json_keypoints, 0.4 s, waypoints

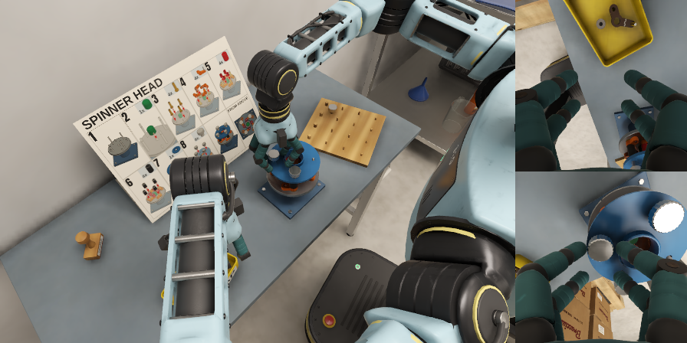R 418 48 161, -6 5 -100, -63 -78 0, 29, tips 19 -22 131, 19 23 131, -19 22 131, -19 -22 131. L 386 275 175, 0 0 -100, 91 -42 0, 46, tips 19 31 131, 19 -31 131, -19 -32 131, -19 31 131. Base. Camera 184 406 739, 36 -44 -82, -82 -57 -5
{"right": {"points": [425.1, 41.7, 280.8, 432.9, 66.5, 161.2, 402.2, 28.6, 161.2], "thumb": [18.6, -22.3, 131.2], "index": [18.6, 22.7, 131.4], "middle": [-18.6, 22.0, 131.0], "ring": [-18.6, -22.0, 131.2]}, "left": {"points": [385.4, 275.5, 294.7, 415.8, 261.4, 174.8, 355.8, 289.0, 174.6], "thumb": [19.1, 30.8, 130.8], "index": [18.6, -31.5, 131.1], "middle": [-18.6, -31.6, 131.2], "ring": [-18.6, 31.5, 131.3]}, "base": [0.0, 0.0, 0.000]}

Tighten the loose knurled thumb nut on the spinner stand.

{"right": {"points": [424.3, 40.5, 281.2, 429.0, 62.4, 161.8, 404.9, 32.9, 161.5], "thumb": [18.6, -17.3, 131.2], "index": [18.6, 16.7, 131.4], "middle": [-18.6, 17.0, 131.0], "ring": [-18.6, -17.0, 131.2]}, "left": {"points": [385.3, 275.7, 294.7, 415.5, 261.6, 174.8, 355.9, 289.1, 174.6], "thumb": [19.1, 30.6, 130.4], "index": [18.6, -31.6, 131.1], "middle": [-18.6, -31.9, 130.7], "ring": [-18.6, 32.0, 131.4]}}
